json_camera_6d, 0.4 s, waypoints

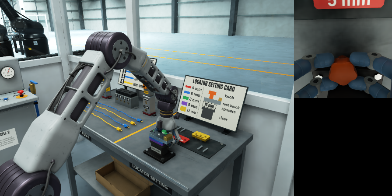R 87 218 1054, 1 95 31, 70 22 -68, 19, tips 18 -18 130, 18 17 130, -18 14 129, -18 -15 130. Base. Camera 588, -3 -94 -34
{"arm": {"position": [0.087, 0.218, 1.054], "rotation": [0.711, -0.225, 0.666, 0.703, 0.218, -0.677], "gripper": 0.019, "thumb": [0.018, -0.018, 0.130], "index": [0.018, 0.017, 0.130], "middle": [-0.018, 0.014, 0.129], "ring": [-0.018, -0.015, 0.130]}, "base": [0.000, 0.000, 0.000]}

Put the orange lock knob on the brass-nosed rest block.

{"arm": {"position": [0.088, 0.160, 1.035], "rotation": [0.705, -0.228, 0.671, 0.709, 0.216, -0.671], "gripper": 0.004, "thumb": [0.018, -0.015, 0.129], "index": [0.018, 0.012, 0.128], "middle": [-0.018, 0.011, 0.128], "ring": [-0.018, -0.011, 0.129]}, "base": [0.000, 0.000, 0.000]}
